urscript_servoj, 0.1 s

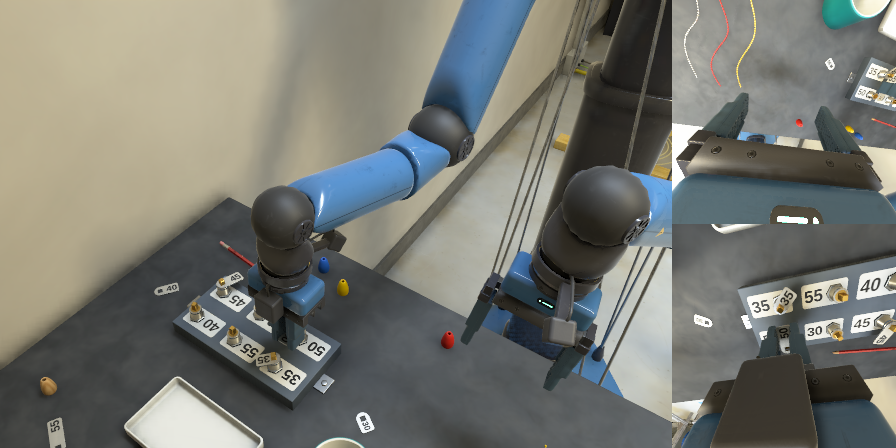R joints 21 20 84 -1 -102 -9, 531 -387 919, 2 -2 -100, -20 -98 1, 18. L joints -34 26 93 4 -107 -151, 519 -92 1027, 13 -16 -98, -12 -98 15, 94. Torso joints 768. Camera 968 -121 1602, -67 -29 -68, -40 92 0
servoj([0.3584, 0.3508, 1.4578, -0.0100, -1.7828, -0.1588]) # right
rq_move(206) # right
servoj([-0.5858, 0.4618, 1.6171, 0.0656, -1.8732, -2.6388]) # left
rq_move(0) # left
set_torso([0.768])

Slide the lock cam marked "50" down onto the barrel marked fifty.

servoj([0.3593, 0.3480, 1.4518, -0.0101, -1.7743, -0.1600]) # right
rq_move(255) # right
